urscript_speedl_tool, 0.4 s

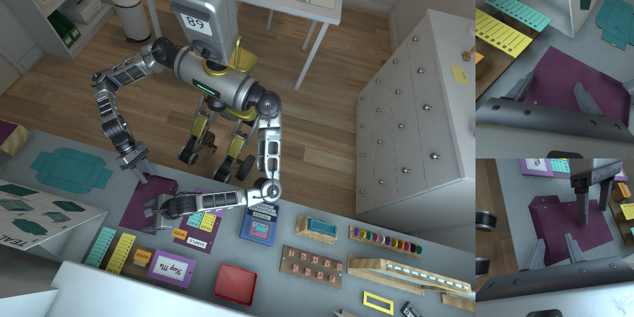R -273 819 303, 43 72 -54, -32 -44 -84, 40. L -255 836 154, -75 66 -6, -8 0 100, 80. Base. Camera 852, 8 90 43, 100 -9 0

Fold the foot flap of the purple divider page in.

speedl(in_tool([-0.019, -0.014, 0.026, 0.00, 0.00, 0.00]), a=5) # right
rq_move(163) # right
speedl(in_tool([0.000, 0.000, 0.000, 0.00, 0.00, 0.00]), a=5) # left
rq_move(70) # left
set_base([0.000, 0.000, 0.000])
